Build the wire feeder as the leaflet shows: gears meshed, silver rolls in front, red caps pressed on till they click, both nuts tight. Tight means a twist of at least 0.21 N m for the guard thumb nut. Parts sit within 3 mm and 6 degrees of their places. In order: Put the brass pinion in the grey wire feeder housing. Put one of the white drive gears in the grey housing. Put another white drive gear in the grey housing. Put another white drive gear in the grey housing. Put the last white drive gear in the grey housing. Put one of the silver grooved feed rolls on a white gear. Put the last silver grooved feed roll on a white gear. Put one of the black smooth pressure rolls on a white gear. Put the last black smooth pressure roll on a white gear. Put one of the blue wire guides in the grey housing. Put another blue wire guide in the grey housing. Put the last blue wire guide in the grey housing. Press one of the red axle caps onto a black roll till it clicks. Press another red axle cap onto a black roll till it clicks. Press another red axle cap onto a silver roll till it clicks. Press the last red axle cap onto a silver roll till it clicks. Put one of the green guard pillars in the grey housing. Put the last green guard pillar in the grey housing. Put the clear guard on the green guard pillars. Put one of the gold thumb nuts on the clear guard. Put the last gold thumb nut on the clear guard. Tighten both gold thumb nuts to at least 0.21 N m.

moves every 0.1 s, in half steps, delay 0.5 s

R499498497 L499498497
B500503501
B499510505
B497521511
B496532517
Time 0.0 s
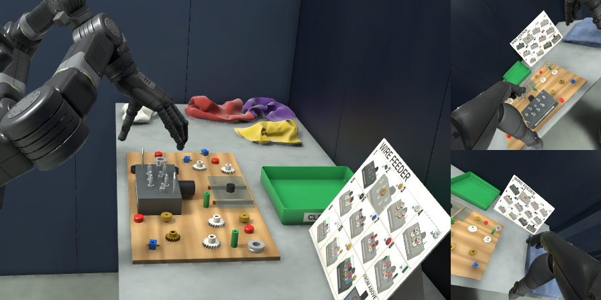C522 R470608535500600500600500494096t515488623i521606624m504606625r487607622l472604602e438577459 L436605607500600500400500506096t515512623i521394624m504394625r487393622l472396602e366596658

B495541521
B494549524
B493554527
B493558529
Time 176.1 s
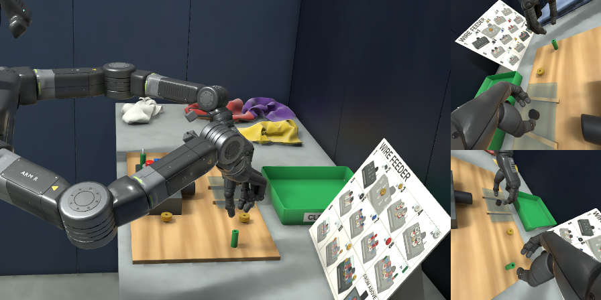C522 R518663563499600501566500575028t515525624i523568626m507569625r490540566l478539560e444636498 L516670629500600500427500568034t515477625i524429625m506429625r490460566l479461559e431623682

hold
hold
L498498502
R497496503 L497498503
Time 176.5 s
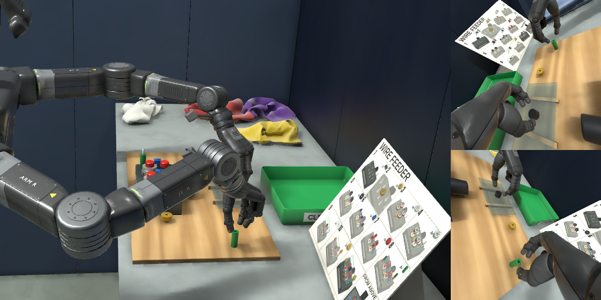C522 R518669563500600500568500573028t515525624i523568626m507569625r490540566l478539560e443638498 L516670629500600500427500568034t515477625i524429625m506429625r490460566l479461559e431623682

hold
R497496503 L497498503
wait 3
R496510501
R495522503
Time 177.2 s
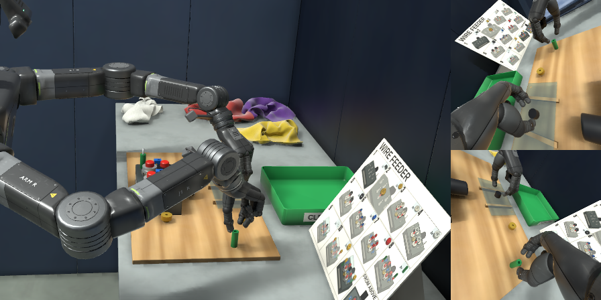C522 R518669563500600500568500573028t515525624i523568626m507569625r490540566l478539560e443638498 L516670629500600500427500568034t515477625i524429625m506429625r490460566l479461559e431623682

R496530501
R498524502
R498514502
R498504502
hold
Rt500503500i500497500m500497500
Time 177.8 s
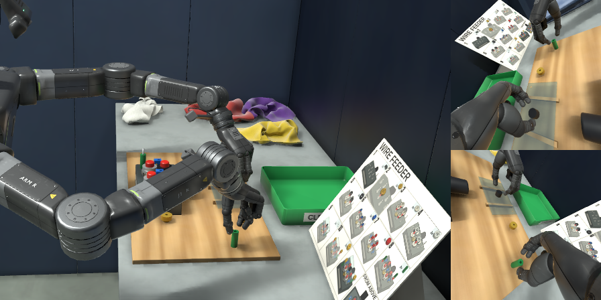C522 R518672563500600500568500573028t515525624i523568626m507569625r490540566l478539560e442640497 L516670629500600500427500568034t515477625i524429625m506429625r490460566l479461559e431623683

Rt500505500i500495500m500495500
Rt500505500i500495500m500495500
Rt500505500i500494500m500495500
Rt500504500i500494500m500495500
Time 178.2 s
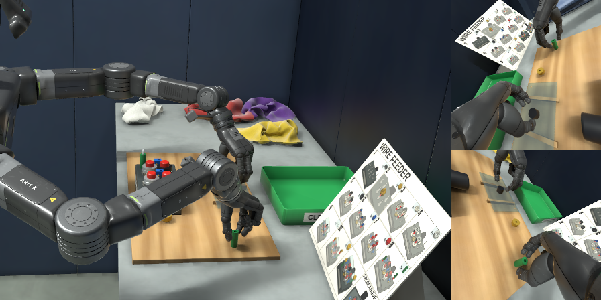C522 R518675563500600500568500573028t515525624i523568626m507569625r490540566l478539560e442641497 L516670629500600500427500568034t515477625i524429625m506429625r490460566l479461559e431623683

Rt500504500i500494500m500495500
Rt500504500i500494500m500494500
Rt500499500i500499500m500494500
Rt500499500m500494500
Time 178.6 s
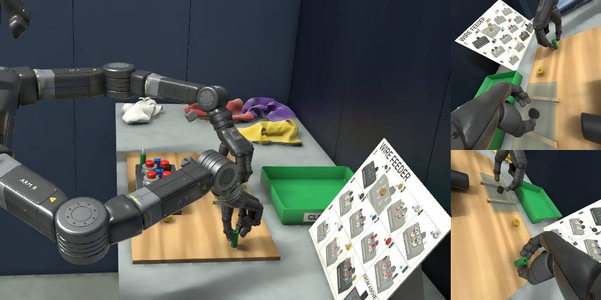C522 R518675563500600500568500573017t515530624i523562626m506563625r490540566l478539560e442641497 L516670629500600500427500568034t515477625i524429625m506429625r490460566l479461559e431623683

Rt501507498i499496498m500498498l501500499
R498494502t501513497i499493498m499498498r500500497l501500497
R495478503t500510498i500495499m500500499
R495456505500498500500t500509498m500498499r500500497l501500497
